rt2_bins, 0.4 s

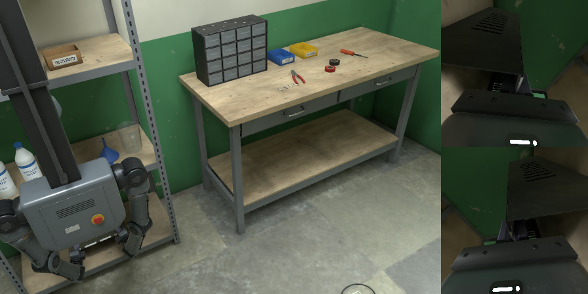R 437 -109 210, 97 25 0, 0 0 -100, 7. L 433 112 211, 97 -24 1, -1 0 100, 7. Base. Camera -1199 -103 1781, 75 -34 -57, -45 -89 -7

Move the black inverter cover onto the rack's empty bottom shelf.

0 129 128 121 127 130 129 254 128 127 121 129 131 130 255 128 128 128
